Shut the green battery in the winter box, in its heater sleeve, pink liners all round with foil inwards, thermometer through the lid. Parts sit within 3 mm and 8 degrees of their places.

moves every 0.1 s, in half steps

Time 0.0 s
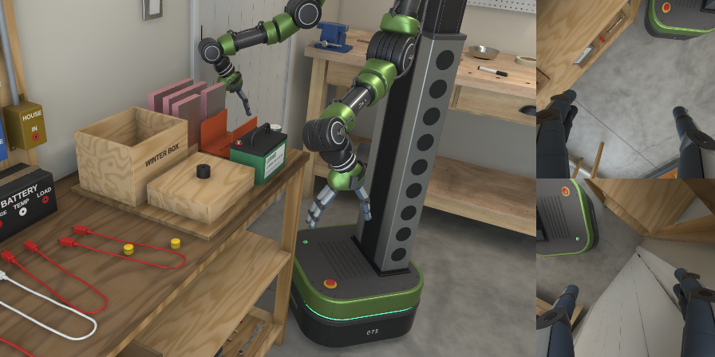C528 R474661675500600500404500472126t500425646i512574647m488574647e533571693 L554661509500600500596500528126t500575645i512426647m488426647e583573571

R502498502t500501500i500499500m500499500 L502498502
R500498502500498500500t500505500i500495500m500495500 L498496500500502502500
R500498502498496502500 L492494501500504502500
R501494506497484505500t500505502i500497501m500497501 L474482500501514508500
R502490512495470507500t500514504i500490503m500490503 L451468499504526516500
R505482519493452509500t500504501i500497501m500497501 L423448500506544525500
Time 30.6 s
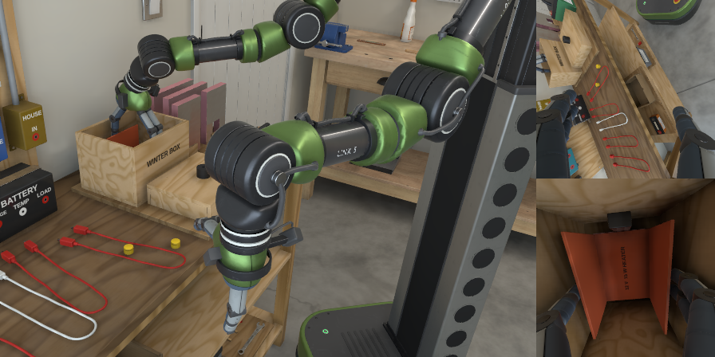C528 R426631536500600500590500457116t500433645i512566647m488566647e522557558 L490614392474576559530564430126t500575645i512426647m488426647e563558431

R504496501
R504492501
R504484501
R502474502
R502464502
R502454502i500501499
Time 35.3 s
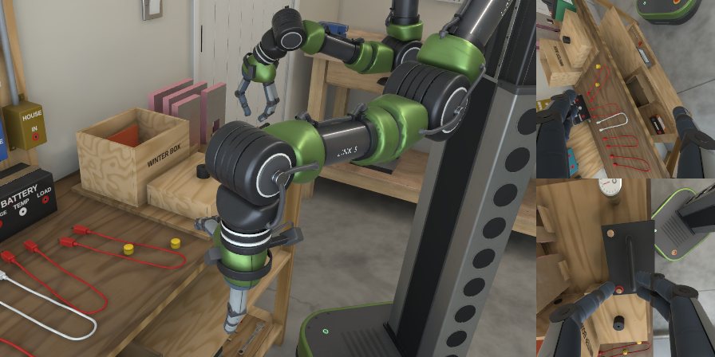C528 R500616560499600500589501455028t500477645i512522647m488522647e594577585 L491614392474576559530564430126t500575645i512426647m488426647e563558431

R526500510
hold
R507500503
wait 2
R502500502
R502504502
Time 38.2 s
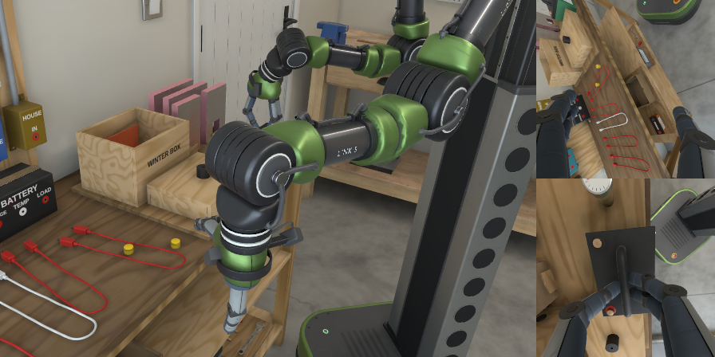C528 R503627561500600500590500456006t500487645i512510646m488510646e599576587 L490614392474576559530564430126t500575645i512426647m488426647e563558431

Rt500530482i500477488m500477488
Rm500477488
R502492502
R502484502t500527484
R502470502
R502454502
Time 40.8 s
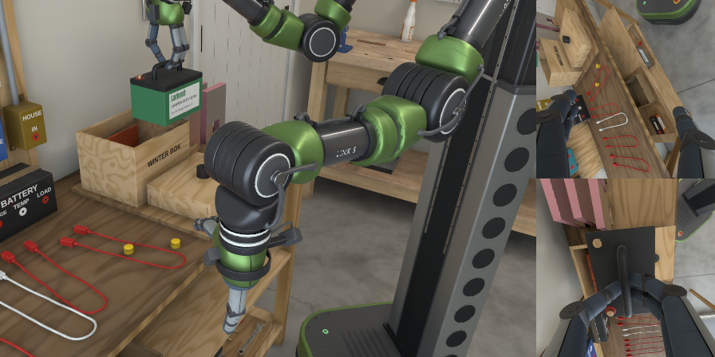C528 R443581540503600500589498455005t500489644i512510646m488510646e531563560 L490614392475577559530564430126t500575645i512426647m488426647e563558431

R394512482500496502500
R411514489498496502500
R441510495
R465504499
R486496500
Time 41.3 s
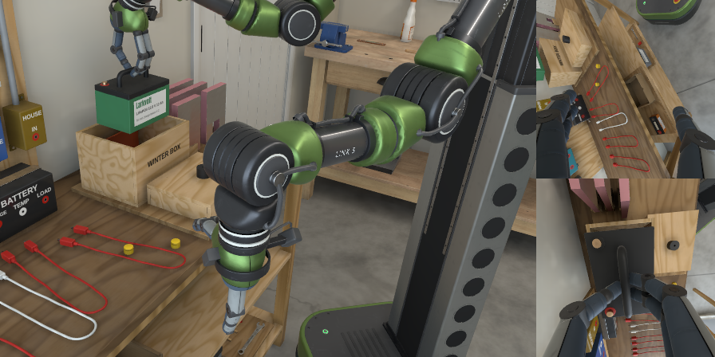C528 R426586537503600500590497457005t500489644i512510646m488510646e519555557 L490614392475577559530564430126t500575645i512426647m488426647e563558431

hold
hold
hold
hold
R502492502
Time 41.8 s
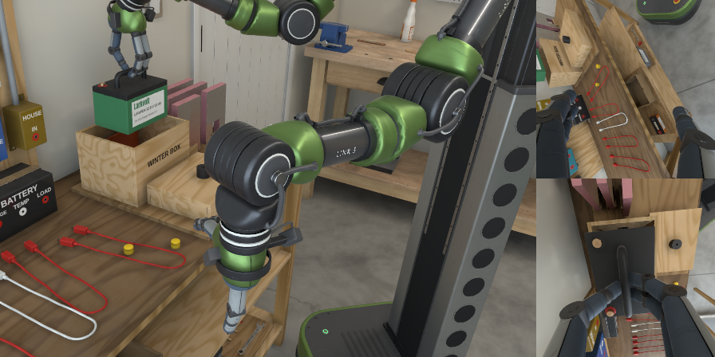C528 R425586537502600500590498457005t500489644i512510646m488510646e519554557 L490614392475577559530564430126t500575645i512426647m488426647e563558431

R504496501
R504506501500500500500
R504518501
R504528501
R504532501
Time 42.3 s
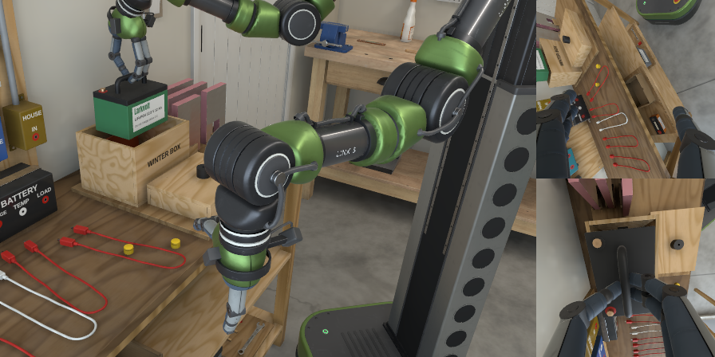C528 R425590537502600500590498457005t500489644i512510646m488510646e520555557 L490614392475577559530564430126t500575645i512426647m488426647e563558431

R504526501
R504518501500500500500
R502508502
R504504501
R502506502
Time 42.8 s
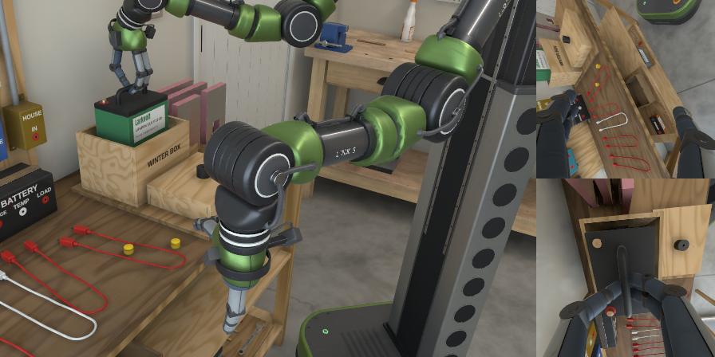C528 R425596537503600500590497457005t500489644i512510646m488510646e521556558 L490614392475577559530564430126t500575645i512426647m488426647e563558431

R504510501
R502510502
R504510501
hold
R504498501
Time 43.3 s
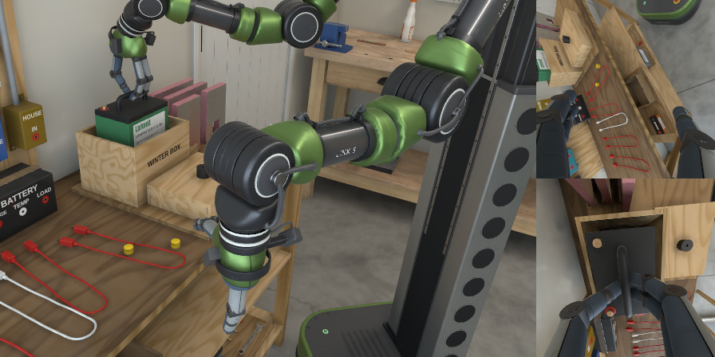C528 R425600536503600500590497457005t500489644i512510646m488510646e521556558 L490614392475577559530564430126t500575645i512426647m488426647e563558431

hold
hold
hold
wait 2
Rt500526486m500475486
R504486501
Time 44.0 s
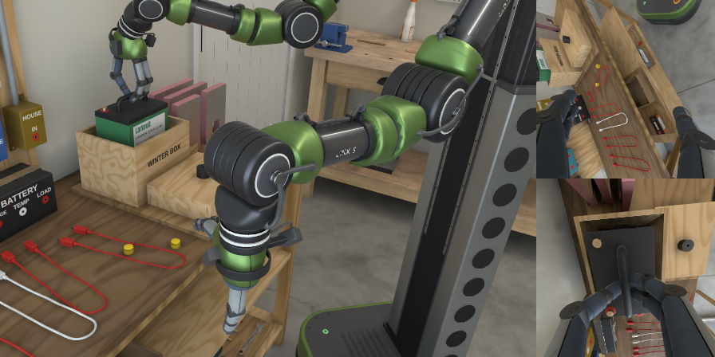C528 R425601536503600500590497457005t500488644i512510646m488510646e521557558 L490614392475577559530564430126t500575645i512426647m488426647e563558431

hold
hold
R505486503
hold
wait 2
R504490501
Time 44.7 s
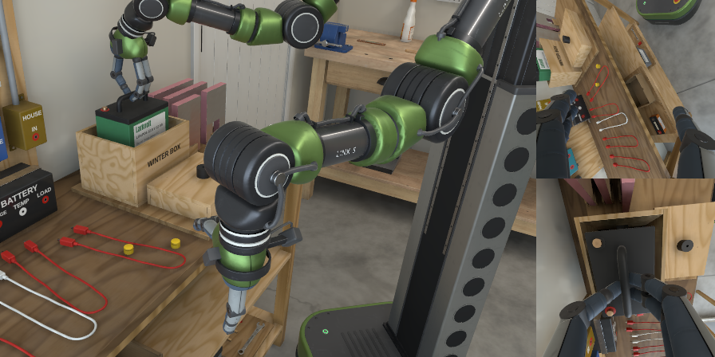C528 R425600537503600500590497457005t500488645i512510646m488510646e522557558 L490614392475577559530564430126t500575645i512426647m488426647e563558431

R504494501
R504504501
R504514501
R502526502
R502534502
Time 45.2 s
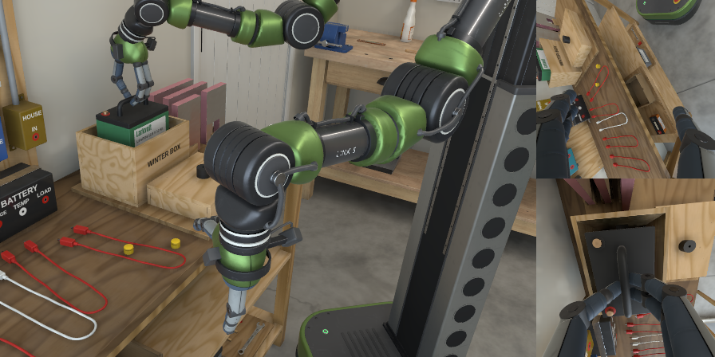C528 R425604537503600500590497457005t500488645i512510646m488510646e522557558 L490614392475577559530564430126t500575645i512426647m488426647e563558431

R502540502
R504540501500500500500
R504536501
R504528501
R504516501
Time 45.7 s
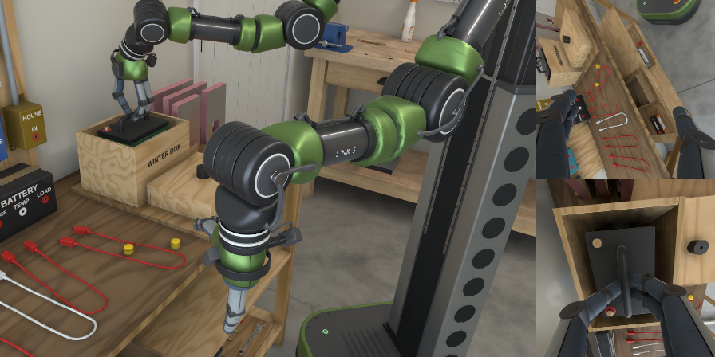C528 R426614537503600500590497457005t500488645i512510646m488510646e522557558 L490614392475577559530564430126t500575645i512426647m488426647e563558431

R504506501
R504500501
R506498499
R508496499
R508494499
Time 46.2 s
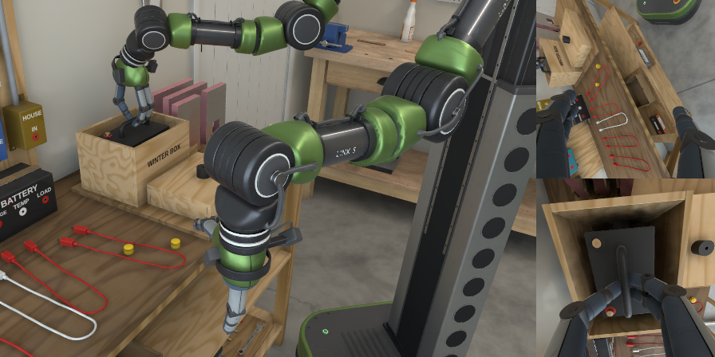C528 R426617536503600500590497457005t500488645i512510646m488510646e523558558 L490614392475577559530564430126t500575645i512426647m488426647e563558431

R508492499
hold
R504490501
hold
R502494502
